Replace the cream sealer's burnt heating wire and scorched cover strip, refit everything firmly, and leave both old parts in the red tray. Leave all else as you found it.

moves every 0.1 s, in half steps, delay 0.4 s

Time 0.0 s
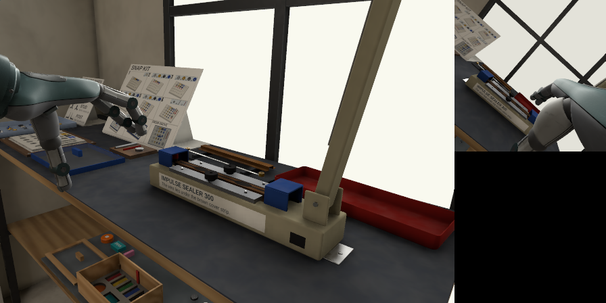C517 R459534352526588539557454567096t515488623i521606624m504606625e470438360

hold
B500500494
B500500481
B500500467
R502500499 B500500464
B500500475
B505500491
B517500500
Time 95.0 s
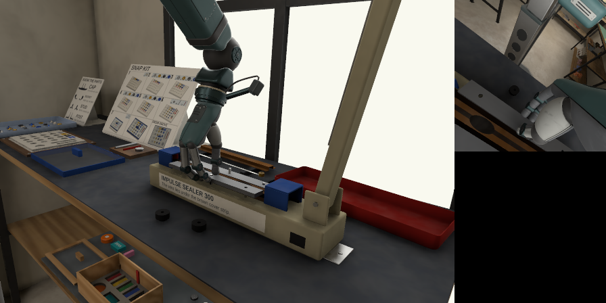C517 R492559403523596513431526432013t515531625i522558625m504561625e453450361

R497506499
R498506501
hold
hold
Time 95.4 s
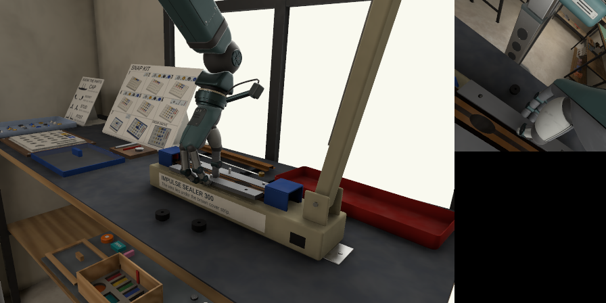C517 R492561404523596513431526432013t515531625i522558625m504561625e454451362

hold
Rt500508498i499495499
Rt500501500i500499500m500499500
Rt500498500i500502500m500502500
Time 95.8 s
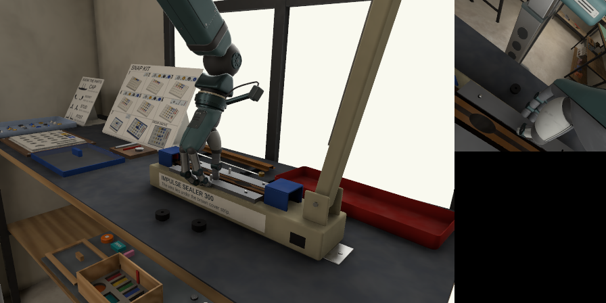C517 R492562404523596513431526432013t515531625i522558625m504561625e454451362

Rt500496500i500504500m500504500
Rt500494500i500508500m500507500
Rt500494500i500507500
Rt500496499m500505501
Rt500499500m500502501
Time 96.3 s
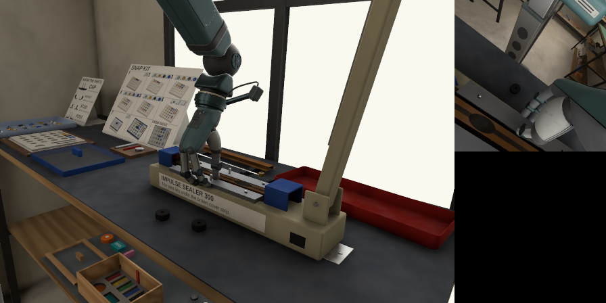C517 R492562404523596513431526432015t516530625i522559625m504562625e454451362

Rt500499500
Rm500499500
Rt499500500
hold
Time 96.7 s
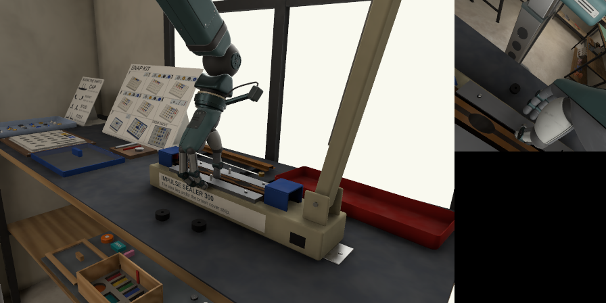C517 R492562404523596513431526432027t515526624i522567625m504568625e454451362

hold
R499492498
R499484498
R499480498
R499482498
R499488498
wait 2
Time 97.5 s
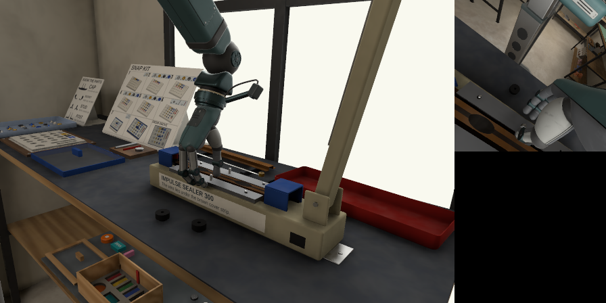C517 R492561404523596513431526432026t515526624i522567625m504567625e453450362

hold
R500510500
R500520500
R500520500
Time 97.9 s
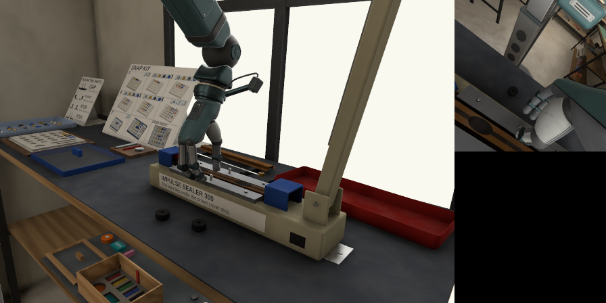C517 R491558403523596513431526432026t515526624i522567625m504567625e453449361

R500514500
R500512500
R500512500
R500508500
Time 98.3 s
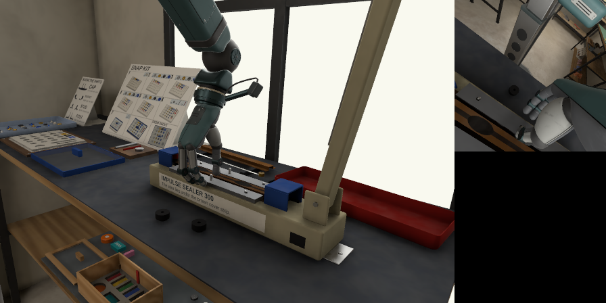C517 R491561403523596513431526432026t515526624i522567625m504567625e453450361

Rt500501500
hold
Rt501501500
hold
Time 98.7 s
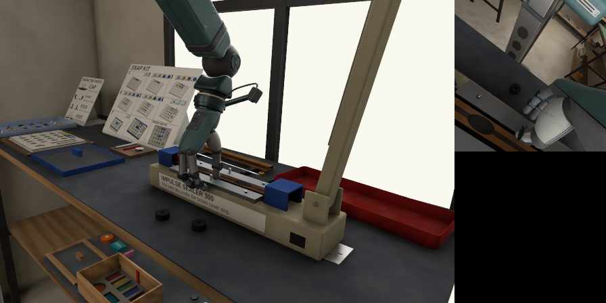C517 R491563403523596513431526432026t515526624i522567625m504567625e454451362

hold
R504506502
R506506506
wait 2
R498506497
R496506493t500498501
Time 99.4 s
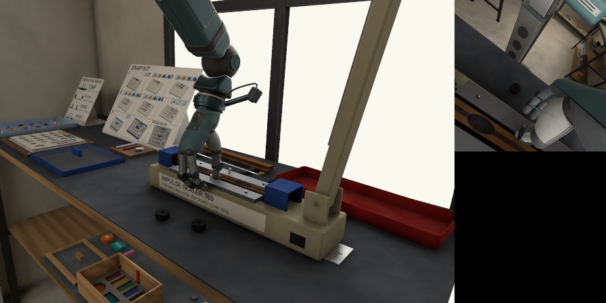C517 R492563404524596514431527432026t515526624i522567625m504567625e454452362

R497502495
R499500498t499499501
hold
hold
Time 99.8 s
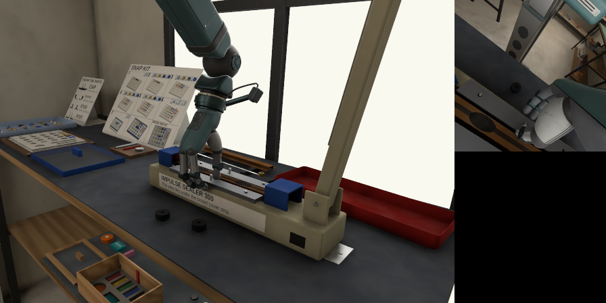C517 R492563404524596514431527432025t516528624i522567625m504568625e454452362

Rt500501500
hold
hold
Rt500507499i499495500m500495500
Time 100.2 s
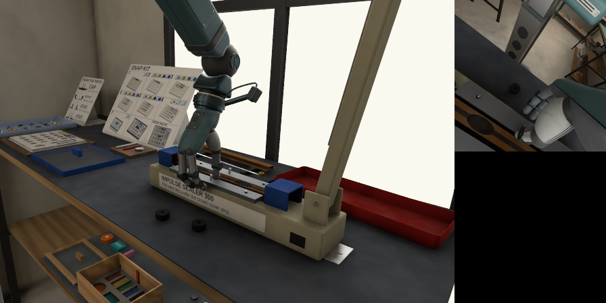C517 R491562403523596514431526432027t515525625i522567625m504567625e453451362

hold
Ri500495500m500495500
Rt500506500i500495500m500495500
Ri500495500m500500499
Rt500501500i500495500
Rt500501499i500494500m500501500
Rt500506498i500499499
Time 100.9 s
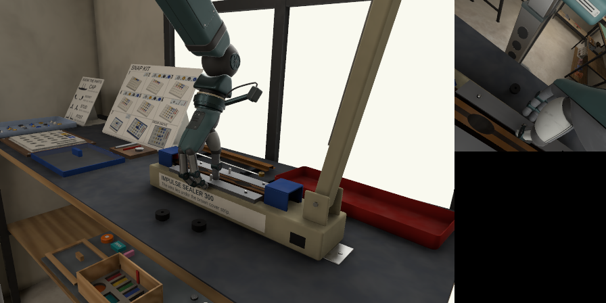C517 R491562403524596514431526432020t515528625i521562625m504563625e453451362

Rt500511498i500496498m500498500
Rt501515496i499494497m500496498
Rt501516496i499492497m500496498
hold
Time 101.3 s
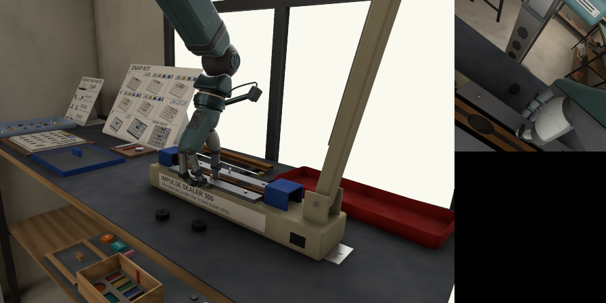C517 R491562403523596514431526432018t515528625i521558626m504563625e453451362

hold
R500500500
R500498500
R500496500
R500494500
hold
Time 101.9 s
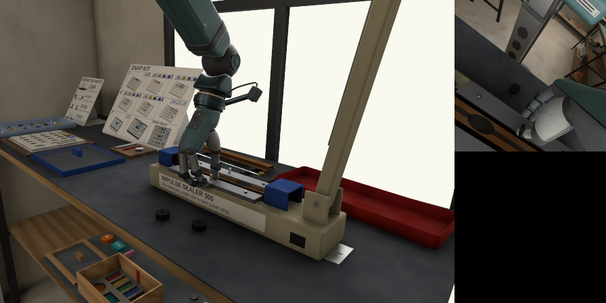C517 R491562403523596513431526432015t515530625i521558625m504563625e453451362

hold
R499496498500500500500
hold
R499498498
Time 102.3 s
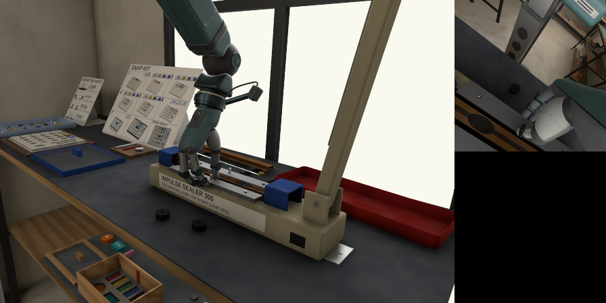C517 R492562404523596513431526432015t515530625i521557625m504564625e453451362

R500498500
R502498503
R502496503
R501496502
R500494500
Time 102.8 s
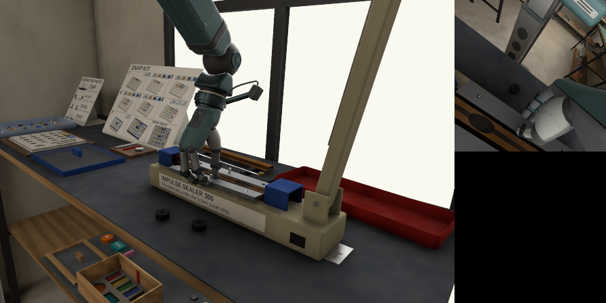C517 R492562404523596513431526432013t515531625i521557625m504561624e453451362

R500494500
R499494498
R499492498
R498492497
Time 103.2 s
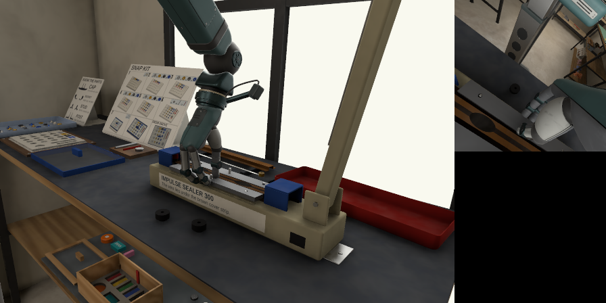C517 R492561404523596513431526432013t515532625i521559625m504561624e454451362

R496492498
R497492499
R497492499
R499494498
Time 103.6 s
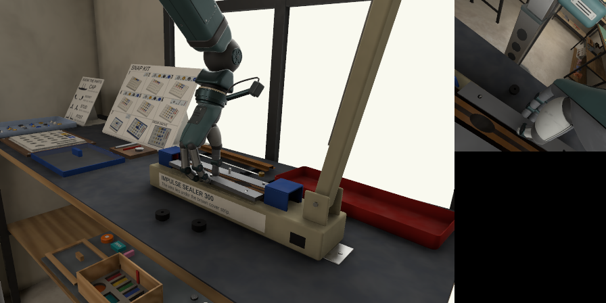C517 R492560404523596513431526432013t515532625i521559625m504561624e453451362

hold
hold
hold
R500502500
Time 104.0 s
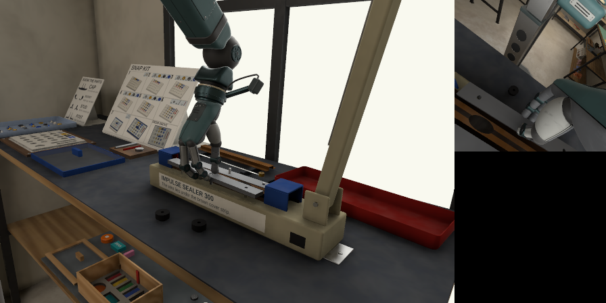C517 R492558404523596513431526432013t515532625i521558625m504561624e453449361

R500504500
hold
hold
hold
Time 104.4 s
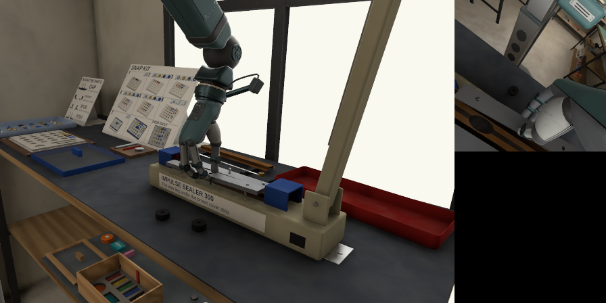C517 R492558404523596513431526432013t514532625i521558625m504561624e453449361

Rt501507498i500496499m500499500
Rt500499500i500499500m500499500
Rt500498500i500502500m500502500
Rt500496500i500504500m500504500
Rt500490500i500513500m500511500
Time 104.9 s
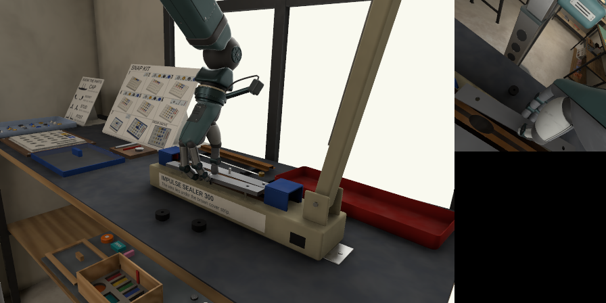C517 R492559404523596513431526432013t514532625i521558625m504561624e453450361

Rt501490500i500513500
Rm500506501
Rt501497500m500502501
hold
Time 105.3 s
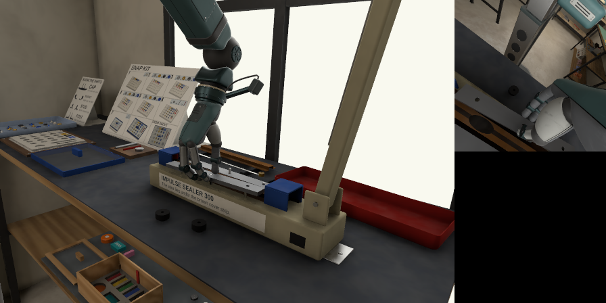C517 R492559404523596513431526432019t514529625i521561625m504564624e453450361

Rm500501500
hold
hold
hold
hold
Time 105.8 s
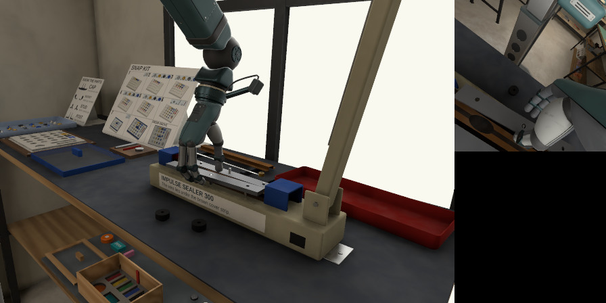C517 R492559404523596513431526432038t515520625i521573625m504573625e453450361

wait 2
R500490500
R500472500
R497458499501508494500
R496452500503524486500
R497462502505544475500
R496484505508564469500
R496500505512576466500
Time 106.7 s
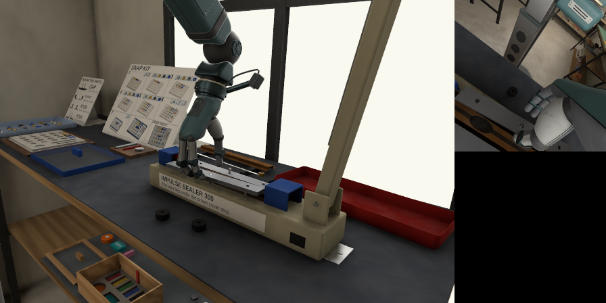C517 R492555404524596513431526433038t515520625i521573625m504573625e452448361

R496504505515580469500
R498502504520580473500
R500502504523580476500
R502502506524580482500
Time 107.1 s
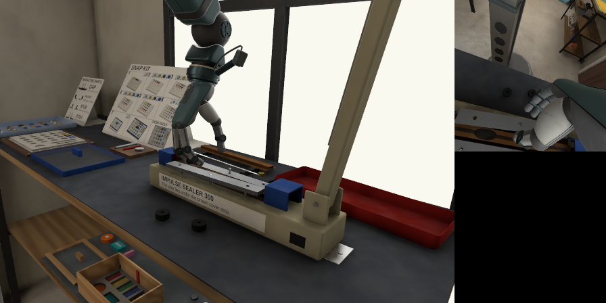C517 R492549404545589505418543463038t515520625i521573625m504573625e448441357

R502504506526582485500
R502502506528582489500
R502500503531580492500
R502500503534580494500
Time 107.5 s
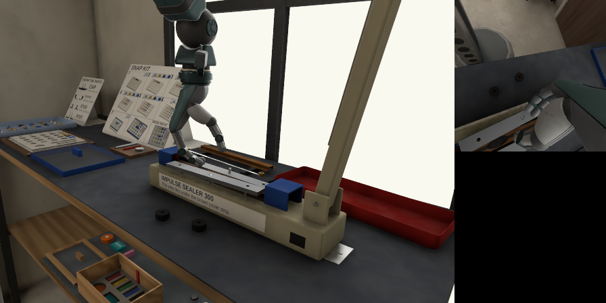C517 R492549404558580485423560520038t515520625i521573625m504573625e445436354

R502500503537578498500
R502500503539578501500
R501500502541576505500
R503498501543574508500
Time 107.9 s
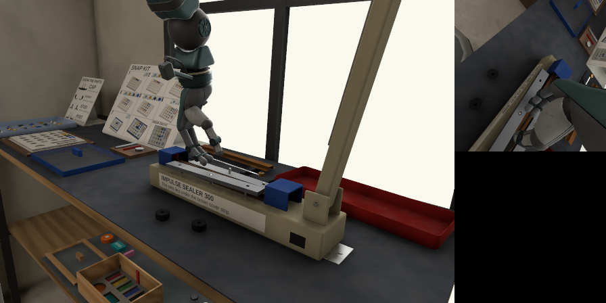C517 R492550405550581469455555570038t515520625i521573625m504573625e443432351

R504500500545574511500
R504500500545568511500
R503500498541558512500
R502500496535548511500
